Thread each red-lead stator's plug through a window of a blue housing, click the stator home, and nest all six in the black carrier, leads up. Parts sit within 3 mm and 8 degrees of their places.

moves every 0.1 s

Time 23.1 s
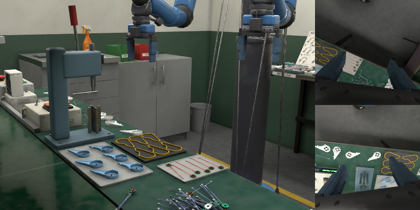C514 R482542592500600500579500438094e523501658 L572533520500600500579500438094e608499586

R500500500500500500460 L500500500500500500460
R504501498500501497460 L496501503501496501460
R510502495499503493460 L491504506503490503460
R519505489498506487500 L481509512507479506500
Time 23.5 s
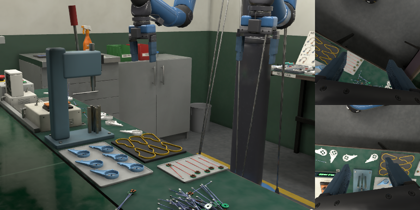C514 R485543590508600499576493436071e523501657 L569534522497600503585505448082e608499587

R530507484497509479474 L470514519511468509460
R537506481497512474500 L462518523513461511460
R541503481497514471500 L457520524513458512469
R543499484498515470500 L455520525514457512500
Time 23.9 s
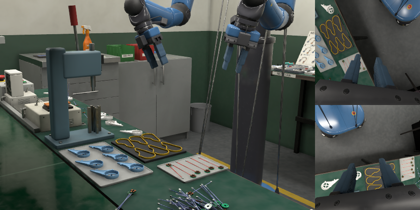C514 R502545582545589490554464424052e520499654 L551542532475596514597524508030e608500589

R543494488500515469500 L455519526514456513500
R541489492502515468500 L456518525514456513500
R539486496504514468500 L458518522514456513500
R537483500506513467500 L461517519514455513500
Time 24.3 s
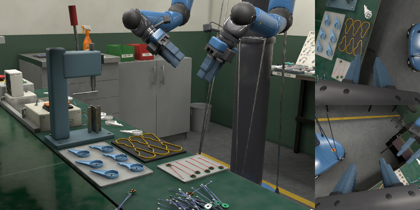C514 R520540578578560480515451414052e520499655 L532551542450586508563530571030e610504599

R534480504508512466500 L464515516514455513500
R530478508509510466500 L468511512513456513500
R526477511509508466500 L474508508513456513500
R521476515509506466500 L481504504513457512500
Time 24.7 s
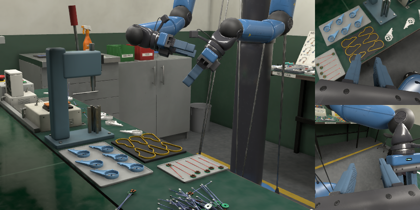C514 R532530582595518473480465408052e522502660 L519556547436576486499517599030e614506609

R516477517509505467500 L488500499512460511500
R512479518509505468500 L494497496510467510500
R508481519508504469500 L498497496507476508500
R505485517507503474500 L500498497504486504500
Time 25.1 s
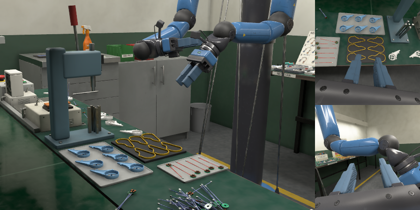C514 R537521590591477466463491407052e527505668 L517555545437571468455501589030e617507613

R502491512505502481500
R501495507502501489500 L500499500500499501500
hold
R500500501500500499500
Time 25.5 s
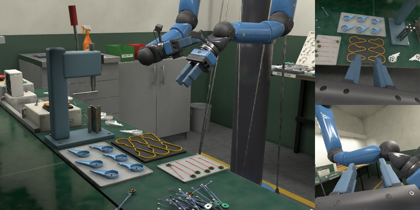C514 R537520592587466463461500408052e530506672 L517555545437570466453500588030e617507613

hold
hold
B501502498
B505506492
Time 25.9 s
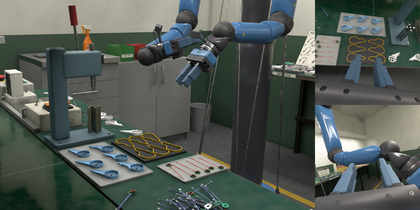C514 R537520592586466463460500408052e530506671 L516555545437570467453500588030e617507613

B510512485
B515519477
B520525469
B525530462
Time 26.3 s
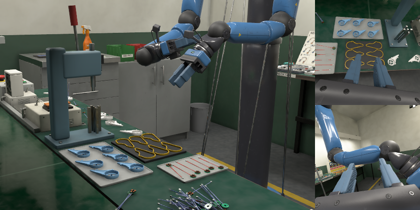C514 R533520586583466456453500412052e533506666 L509555541435570472461500592030e615507602

B529534456
B532538451
B535541447
B537543444
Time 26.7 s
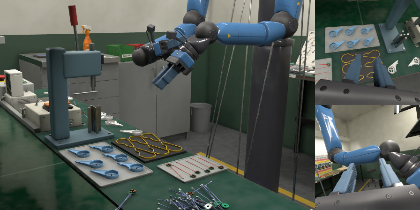C514 R525520574575466444440500420052e537506654 L494555533431570482475500597030e609507578

B538544442
B539544442
B538544443
B536543445
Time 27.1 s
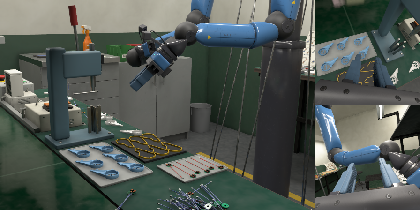C514 R513520563564466431427500432052e539506640 L475555528429570495493500600030e596507552

B534540448
B532537452
B528533457
L500500501 B524529463
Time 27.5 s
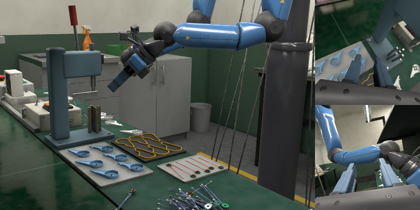C514 R502520555553466423418500443052e539506627 L460555526429570505507500600030e582507532

B519523470
B514517478
B508511486
B503505494
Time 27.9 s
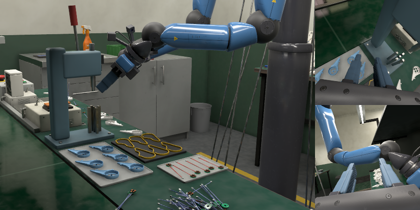C514 R497520552549466420414500448052e538506621 L453555526430571510513500599030e574507523

hold
hold
hold
hold
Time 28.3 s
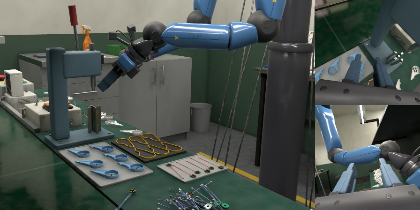C514 R497520554549466420414500448052e538506621 L454555527430570509513500599030e574507523

hold
R500501499 L500502499
R500506500e500506500 L500506500e500506500
R501512501e500514500 L501512501e500514500
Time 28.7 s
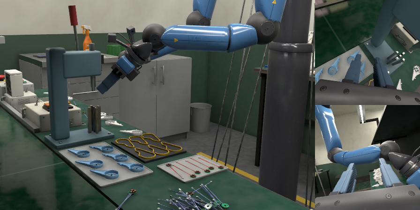C514 R497522553549466420415500448052e538507621 L453557526430570509513500599030e574508523

R501518501e500519500 L500518501e500519500
R500524500e498519499 L500523500e500520500
R499526500e497519499 L500525500e500520500
R499522499e499520500 L500522499e500520500
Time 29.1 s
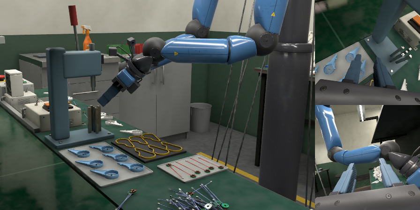C514 R497532553549466420415500448052e537515621 L453568526430570509513500599030e574517523

R500519499e500520500 L500519500e500520500
R501518500e501520500 L500518500e500520500
R501520501e500520500 L500519500e500520500
R500519501e500520500 L500519500e500520500
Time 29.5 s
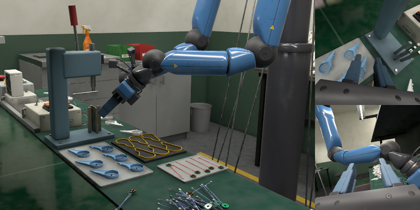C514 R497541553549466420415500448052e537524621 L453576526430570509513500599030e574526523

R499518500e500520500 L500519500e500520500
R500519499e501520500 L500519500e500520500
R500520500e501520500 L500519500e500520500
R500516500e502521501 L500516500e501520500
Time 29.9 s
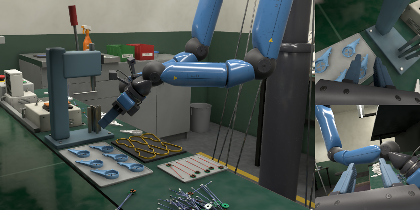C514 R497550553549466420414500448052e537533621 L453585526430570509513500599030e574535523

R500510500e503517501 L500510500e501517500
hold
hold
hold
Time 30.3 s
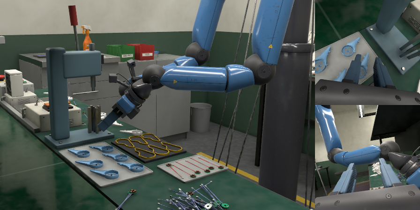C514 R497551553549466420414500448052e538538621 L453587526430570509513500599030e574539523

hold
L497506501500502500503
L493513501500504500500
L488521501500506500500
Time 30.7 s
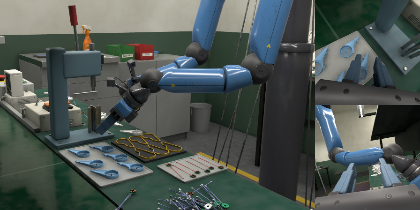C514 R497551553549466420415500448052e538538621 L451591527430570512517500598032e572539523

L485527502500507500500
L487525502500506500500
L490519502500504500500
L494512501
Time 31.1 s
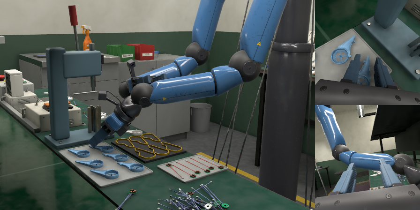C514 R497551553549466420414500448052e538538621 L445601527431570518525500597033e563537522

L498506501
L499502501
hold
hold
L501500500500500500478
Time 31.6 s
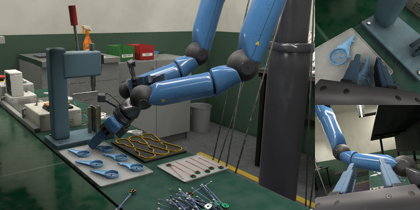C514 R497551553549466420415500448052e538538621 L445602528431570518525500597033e561536522

hold
hold
L500500500
hold
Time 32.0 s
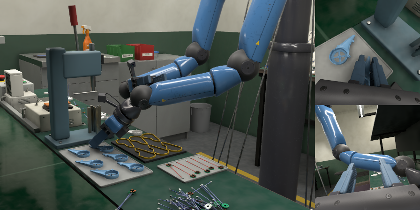C514 R497551553549466420415500448052e538538621 L445602528431570518525500597016e562536522

hold
L500500500500500500494
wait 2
R498501497501499497500 L500495500
R495502493503498493500 L502489500502501500500
R490504487506497489500 L509481500507502500500
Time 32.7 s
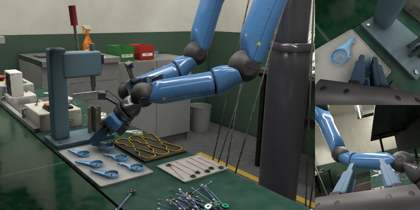C514 R495552551548465420416508446052e536537620 L446599528431570520526497597016e563537522

R486505482508496485500 L518474501513503501500
R485506480509495482500 L527468500520505503500
R486506481509496483500 L533463499526506506500
R489504485507497487500 L535458498528506510500
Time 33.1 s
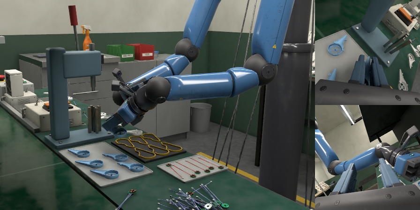C514 R489555543544463418425535444052e527534615 L459584527430555545533469589016e574539521

R493503491504498492500 L533455497527506513500
R497501496502499496500 L530451498525505516500
R499500499 L528449500524504518500
L525448504523502520500
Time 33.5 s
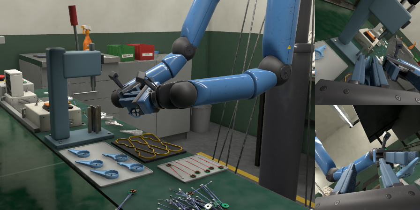C514 R488555541543463418428541443052e524532614 L472562527425516564549449571016e586540523

L522448508522500521500
L519451514519498521500
L516456517516497519500
L511467516512498514500
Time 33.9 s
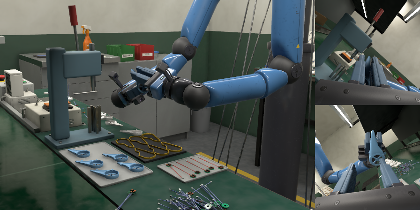C514 R488555541543463418428541444052e524532614 L480542533424478561562448559016e596539527

L506480511508498509500
L503491505505499505500
hold
hold
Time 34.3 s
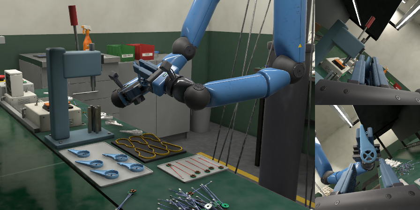C514 R488555541543463418428541444052e524532614 L481538535425469559565449556016e598539528

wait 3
L500499501
L500499502
hold
hold
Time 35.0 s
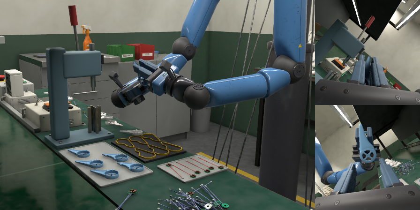C514 R488555541543463418428541444052e524532614 L481538536425470559565449556016e598539528

hold
R499498498499501501500
R499496495499502502500
R499493492498502502500
R500493491498502502500
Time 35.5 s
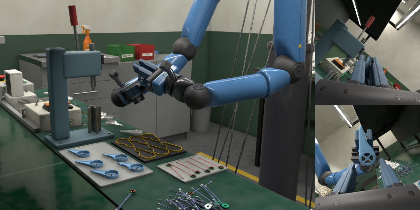C514 R487554539542462418426538444052e524533613 L481538536425470559565449556016e598539528

R501494492
R501497495
R501499498
hold
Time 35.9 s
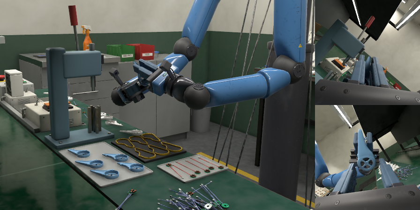C514 R488552536542462418425537445052e525533613 L481538536425470559565449556016e598539528

hold
R500500500500500500460
R500500500500500500460
R500499500500500500460
hold
